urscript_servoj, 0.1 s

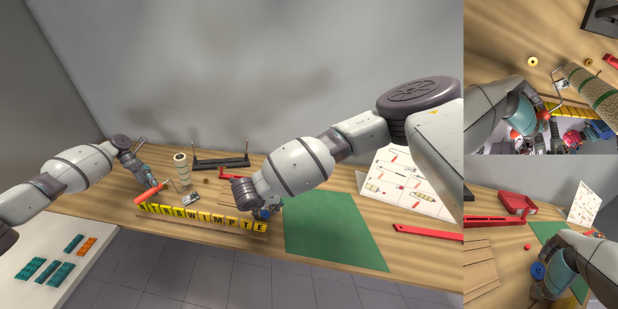R joints 121 34 -131 123 -117 93 -14, 560 -201 837, 2 -2 -100, 32 -95 2, 61, tips 21 17 153, 30 99 155, 6 99 155. L joints 86 43 -69 62 115 -108 63, 682 258 926, -75 -66 -6, -5 -3 100, 21, tips 21 -36 153, 30 -77 154, 6 -78 154. Torso joints 476. Base. Camera 204 -11 1450, 78 -10 -62, -13 -99 0
servoj([2.1147, 0.5852, -2.2903, 2.1397, -2.0407, 1.6175, -0.2422]) # right
rq_move(123) # right
set_thumb([0.021, 0.017, 0.153]) # right
set_index([0.030, 0.099, 0.155]) # right
set_middle([0.006, 0.099, 0.155]) # right
servoj([1.5080, 0.7456, -1.2009, 1.0872, 2.0037, -1.8854, 1.0920]) # left
rq_move(211) # left
set_thumb([0.021, -0.036, 0.153]) # left
set_index([0.030, -0.077, 0.154]) # left
set_middle([0.006, -0.078, 0.154]) # left
set_torso([0.476])
set_base([0.000, 0.000, 0.0000])

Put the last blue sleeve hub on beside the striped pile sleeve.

servoj([2.0978, 0.5864, -2.2991, 2.1293, -2.0604, 1.6081, -0.2392]) # right
rq_move(124) # right
set_middle([0.006, 0.100, 0.155]) # right
servoj([1.5085, 0.7456, -1.2013, 1.0872, 2.0041, -1.8871, 1.0934]) # left
rq_move(243) # left
set_thumb([0.026, -0.068, 0.141]) # left
set_index([0.029, -0.056, 0.146]) # left
set_middle([0.006, -0.067, 0.150]) # left
set_base([0.000, 0.000, 0.0002])
